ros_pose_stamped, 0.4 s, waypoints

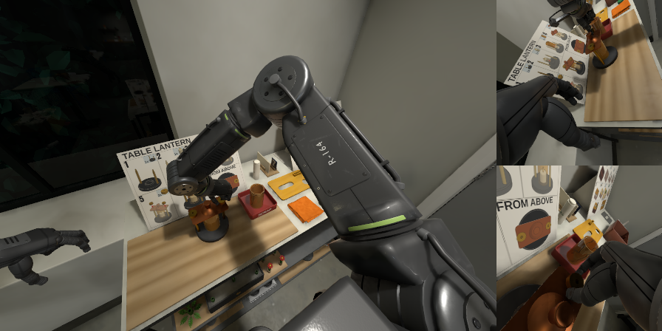R 488 -136 137, 1 -1 -100, 16 -99 1, 11, tips 12 23 105, 13 55 105, 6 38 53, -8 36 47, -18 35 43. L 440 235 206, -1 -1 -100, -52 85 0, 60, tips 13 -3 105, 20 -76 105, 5 -76 105, -9 -34 55, -18 -33 50. Base. Camera 128 -39 590, 67 -37 -64, -49 -87 0
right_pose: {position: {x: 0.4876, y: -0.1356, z: 0.1366}, orientation: {x: 0.997, y: 0.081, z: 0.003, w: 0.003}}
right_gripper: {position: 0.0113}
right_thumb: {thumb_x: 0.0117, thumb_y: 0.0225, thumb_z: 0.1045}
right_index: {index_x: 0.0125, index_y: 0.0551, index_z: 0.1050}
right_middle: {middle_x: 0.0056, middle_y: 0.0376, middle_z: 0.0529}
right_ring: {ring_x: -0.0083, ring_y: 0.0364, ring_z: 0.0468}
right_little: {little_x: -0.0184, little_y: 0.0347, little_z: 0.0429}
left_pose: {position: {x: 0.4399, y: 0.2353, z: 0.2056}, orientation: {x: 0.272, y: -0.962, z: 0.002, w: 0.003}}
left_gripper: {position: 0.0602}
left_thumb: {thumb_x: 0.0129, thumb_y: -0.0029, thumb_z: 0.1049}
left_index: {index_x: 0.0198, index_y: -0.0759, index_z: 0.1053}
left_middle: {middle_x: 0.0049, middle_y: -0.0755, middle_z: 0.1054}
left_ring: {ring_x: -0.0087, ring_y: -0.0335, ring_z: 0.0550}
left_little: {little_x: -0.0181, little_y: -0.0328, little_z: 0.0500}
base: {forward: 0.0000, left: 0.0000, turn_left: 0.000}

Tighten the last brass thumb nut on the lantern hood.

right_pose: {position: {x: 0.4869, y: -0.1358, z: 0.1371}, orientation: {x: 0.948, y: 0.317, z: 0.000, w: 0.002}}
right_gripper: {position: 0.0134}
right_thumb: {thumb_x: 0.0119, thumb_y: 0.0215, thumb_z: 0.1045}
right_index: {index_x: 0.0125, index_y: 0.0563, index_z: 0.1050}
right_middle: {middle_x: 0.0056, middle_y: 0.0377, middle_z: 0.0532}
right_ring: {ring_x: -0.0084, ring_y: 0.0358, ring_z: 0.0464}
right_little: {little_x: -0.0178, little_y: 0.0340, little_z: 0.0436}
left_pose: {position: {x: 0.4401, y: 0.2352, z: 0.2054}, orientation: {x: 0.272, y: -0.962, z: 0.001, w: 0.003}}
left_gripper: {position: 0.0606}
left_thumb: {thumb_x: 0.0130, thumb_y: -0.0030, thumb_z: 0.1049}
left_index: {index_x: 0.0196, index_y: -0.0763, index_z: 0.1050}
left_middle: {middle_x: 0.0049, middle_y: -0.0758, middle_z: 0.1045}
left_ring: {ring_x: -0.0087, ring_y: -0.0337, ring_z: 0.0543}
left_little: {little_x: -0.0179, little_y: -0.0328, little_z: 0.0500}
base: {forward: -0.0001, left: -0.0001, turn_left: 0.000}
